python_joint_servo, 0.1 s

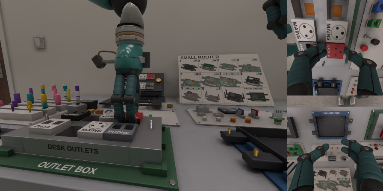R joints 127 85 -65 117 118 -104 -24, 414 -231 216, 0 0 -100, 0 100 0, 30, tips 0 -24 146, 12 23 147, -12 23 147. L joints 143 54 -109 114 -69 64 77, 438 66 51, -1 0 -100, 100 -5 -1, 45, tips 0 32 145, 12 -30 147, -12 -30 147. Torso joints 358. Base. Camera 184 10 133, 98 11 -16, 11 -99 0
right.servo_j([2.221, 1.487, -1.127, 2.045, 2.054, -1.821, -0.418])
right.gripper.move(0.030)
right.move_thumb(0.000, -0.024, 0.146)
right.move_index(0.012, 0.023, 0.147)
right.move_middle(-0.012, 0.023, 0.147)
left.servo_j([2.499, 0.940, -1.895, 1.993, -1.207, 1.124, 1.342])
left.gripper.move(0.045)
left.move_thumb(0.000, 0.032, 0.145)
left.move_index(0.012, -0.030, 0.147)
left.move_middle(-0.012, -0.030, 0.147)
torso.move(0.358)
base.move(0.000, 0.000, 0.000)

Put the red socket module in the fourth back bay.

right.gripper.move(0.031)
left.gripper.move(0.049)
left.move_thumb(0.000, 0.034, 0.145)
left.move_index(0.012, -0.033, 0.147)
left.move_middle(-0.012, -0.033, 0.147)
